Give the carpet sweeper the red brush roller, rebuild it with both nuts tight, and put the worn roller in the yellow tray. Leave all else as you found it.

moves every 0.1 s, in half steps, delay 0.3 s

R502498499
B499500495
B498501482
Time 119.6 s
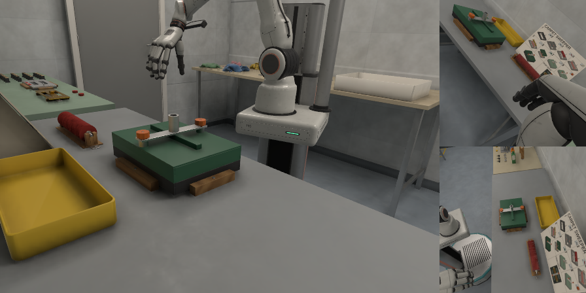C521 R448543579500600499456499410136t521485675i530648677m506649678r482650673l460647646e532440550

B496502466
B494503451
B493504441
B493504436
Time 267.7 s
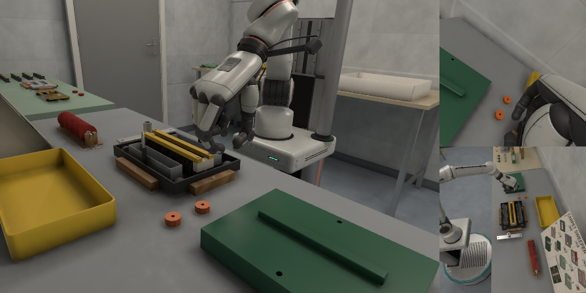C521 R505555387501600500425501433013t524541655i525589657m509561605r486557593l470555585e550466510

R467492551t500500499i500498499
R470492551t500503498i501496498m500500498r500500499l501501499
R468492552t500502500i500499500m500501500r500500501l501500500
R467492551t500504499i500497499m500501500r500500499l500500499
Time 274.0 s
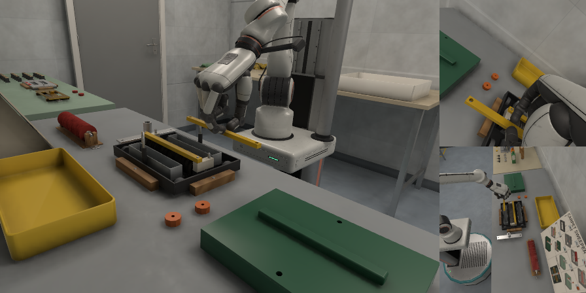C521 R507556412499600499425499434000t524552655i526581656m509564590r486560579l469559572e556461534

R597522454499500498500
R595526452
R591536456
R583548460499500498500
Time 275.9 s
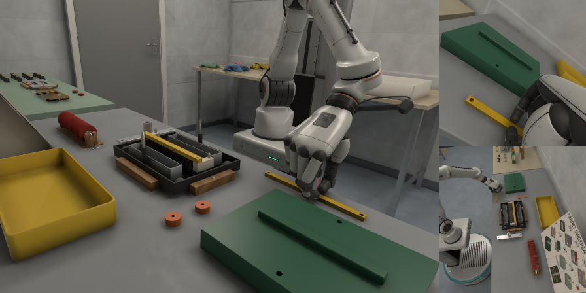C521 R555581389499600498424498436000t524551655i526581656m509564590r486560579l469559572e562467505

Rt500498500m500498509r500498508l501496504
Rm500498510r500499507l501497507
Rm500500508r500499504l501499504
R498480501m500500503r500500503l500500503
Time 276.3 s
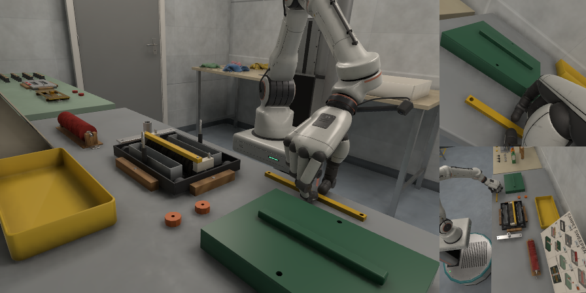C521 R555582389499600498424498436006t524547655i525585656m509564591r486560580l469559572e562468505

R495446504m500500503r500500503l500500502
R478424511m500500503r500500503l500500502
R450428521m500500503r500500503l501500502
R426444530502498499500m500500502r500500503l501500502
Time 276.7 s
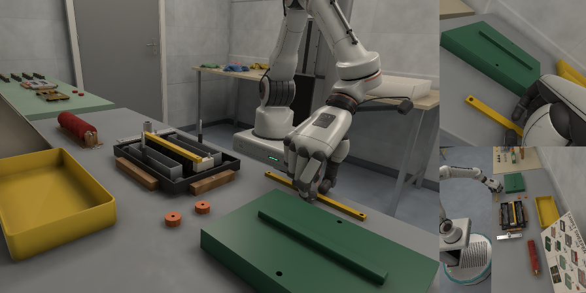C521 R555581389499600498424498436007t524546655i525587656m509562601r486558587l469556579e561467506

R412460534r500500503l501500502
R406470536r500499502l500500503
R405476539503500500500
R403472539
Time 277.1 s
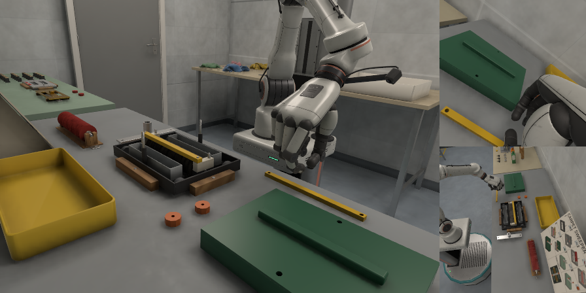C521 R545566393500600498424498435007t524546655i525587656m509561604r486558591l470556582e558464516

R407474538
R407474538500500500500
R404474538
R403476539501500502500
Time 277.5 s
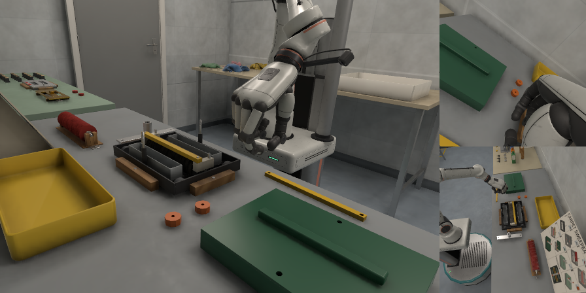C521 R524560400501600499425500434007t524546655i525587656m509561605r486557593l469556584e555462524

R403480539
R403488539501500502500
R401494540503500500500
R407510538
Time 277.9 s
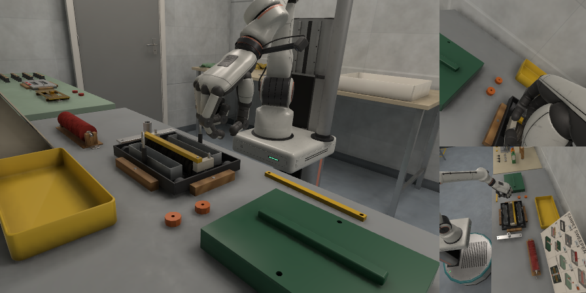C521 R500555409502600500425501434007t524546655i525587656m509561605r486557593l469556584e554462530

R417530535501500502500
R438548525
R469560515
R492556506
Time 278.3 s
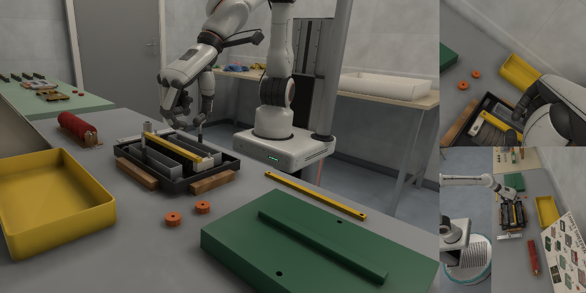C521 R482555416503600501425503433007t524546655i525587656m509561605r486557593l469556584e551462528

R503542503
R503522500
R501508502
hold
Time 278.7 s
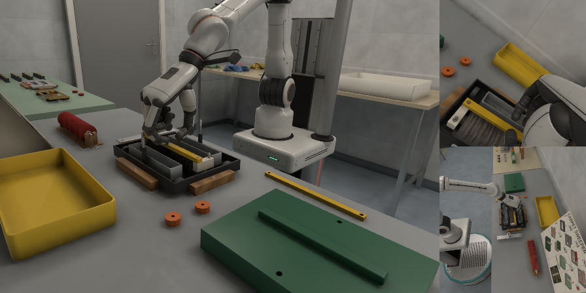C521 R473566420503600501426503433007t524546655i525587656m509561605r486557593l469556584e547463524

hold
Rt500505500i500495500
hold
Rt500504500i501495500
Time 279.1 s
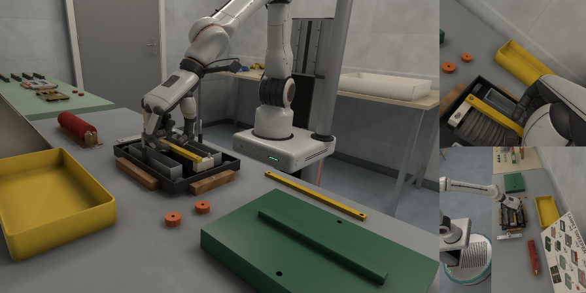C521 R473569420502600501425502433007t524546655i525587656m509561605r486557593l469556584e547463523

Rt500498500i501495500
Rt500500499i500498499
Rt501505497i501495497m500501497r500500497l501500497
Rt501510495i501493495m500500495r500500496l501501496
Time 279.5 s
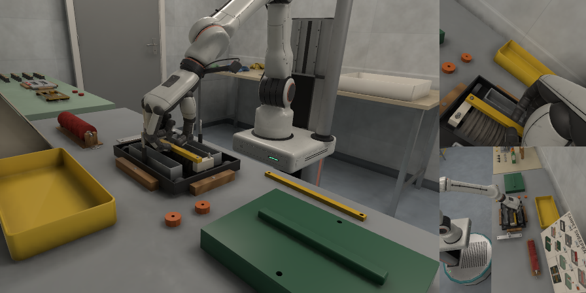C521 R473569420502600501425502433001t524550655i526583657m509561605r486557593l469556584e547463524

Rt501510496i501492496r500500496
R501492502t501510496i501491496m500500495r500500496l501501496
R501480502m500500496r499500496
R501464502m500500496r499501496l500501497
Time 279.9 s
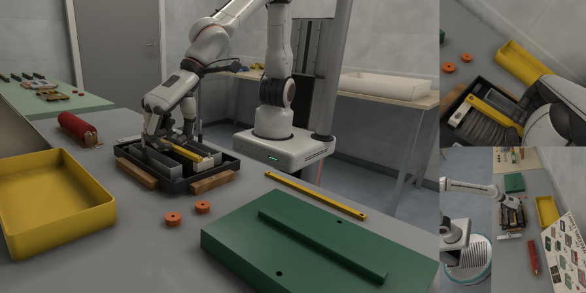C521 R473569420502600501425502433000t525551654i526581656m509562601r486557590l470556581e547463523

R500450503m500500496r500501496l500501497
R500440500i502491495m500500496r500501496l500501497
R502434499m500500496r500501496l500501497
R501450502m500501497l500501497
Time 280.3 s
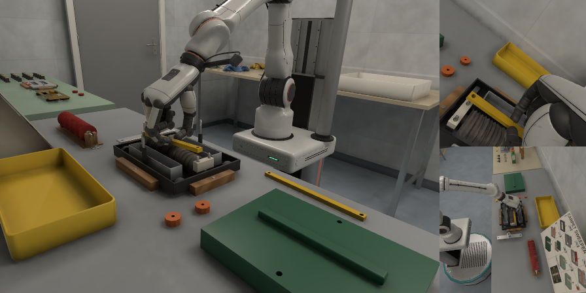C521 R473564420502600501425502434000t524551654i526581656m510562596r486558585l470558577e548463525

R500474503m500501497r499502498
hold
Rm500501499r500502499
hold
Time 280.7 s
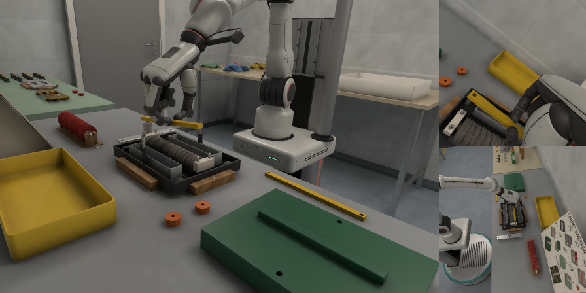C521 R473553420502600501425502433000t524551654i526581656m510562591r486559581l469559573e550462528

R491498523
R474498563
R464498592
R461500600498500501500
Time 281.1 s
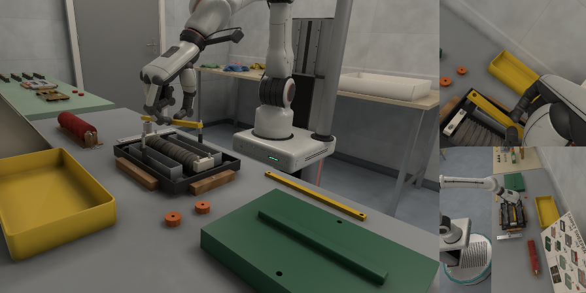C521 R472553422502600501426502433000t524551654i526581656m510564589r486561580l469559572e550462529

R461500600
R459500598
R459500598
R461502597
